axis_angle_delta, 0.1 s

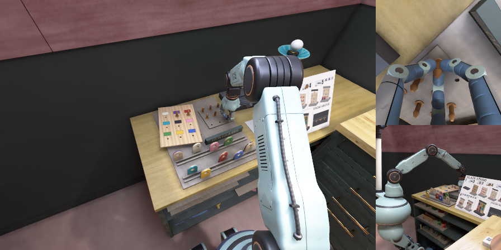R 548 -271 45, 3 -10 -99, -29 95 -11, 7, tips 0 -12 146, 10 6 146, -10 6 146. Base. Camera 45 180 697, 61 -25 -75, -38 -92 0

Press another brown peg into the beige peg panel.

position: 0.0 0.0 1.4; gripper: 0.0; thumb: 0.0 0.3 -0.1; index: -0.5 -0.3 -0.2; middle: 0.5 -0.3 -0.2
base: 0.0 0.0 0.0
